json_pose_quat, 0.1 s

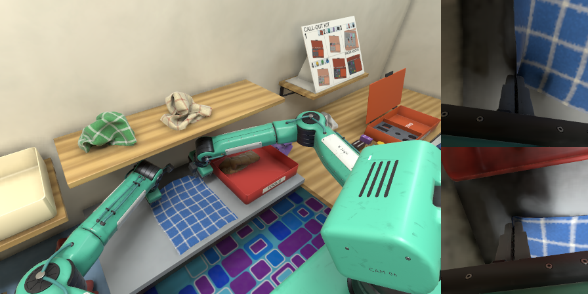R 743 -76 872, 40 0 -91, -91 -1 -40, 2. L 742 141 870, 39 0 -92, -92 -1 -39, 2. Base. Camera 65 281 1605, 64 -46 -61, -59 -81 -1
{"right": {"position": [0.743, -0.076, 0.872], "rotation": [0.146, -0.696, 0.688, -0.146], "gripper": 0.002}, "left": {"position": [0.742, 0.141, 0.870], "rotation": [0.138, -0.698, 0.688, -0.142], "gripper": 0.002}, "base": [0.000, 0.000, 0.000]}

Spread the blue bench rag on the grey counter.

{"right": {"position": [0.755, -0.076, 0.868], "rotation": [0.126, -0.700, 0.692, -0.126], "gripper": 0.000}, "left": {"position": [0.754, 0.141, 0.866], "rotation": [0.118, -0.702, 0.692, -0.122], "gripper": 0.000}}
